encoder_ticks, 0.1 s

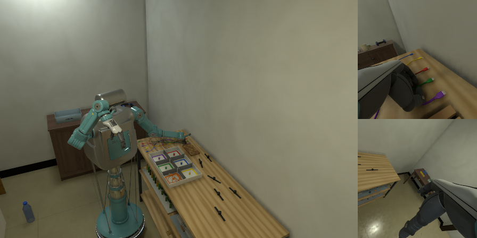R joints 114 31 -50 72 66 -115 30, 505 -258 638, 0 0 -100, 100 0 0, 96, tips 15 -12 123, 21 106 124, 4 106 125. L joints -1 33 43 56 -21 -70 127, 133 778 -1, 16 44 -88, 92 -39 -3, 5, tips 18 -33 106, 18 -61 108, 6 -43 75. Torso joints 447. Base. Camera 1545 -905 1406, -59 66 -46, 73 68 3
3351,2405,1481,2862,2795,739,2390,96,15,-12,123,21,106,124,4,106,125,2034,2419,2537,2685,1808,1252,3499,5,18,-33,106,18,-61,108,6,-43,75,447,0,0,2048

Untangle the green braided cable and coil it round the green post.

3351,2404,1480,2861,2795,739,2390,96,15,-12,123,21,106,124,4,106,125,2044,2422,2531,2659,1802,1267,3508,5,18,-33,106,18,-61,108,6,-43,75,447,0,0,2048
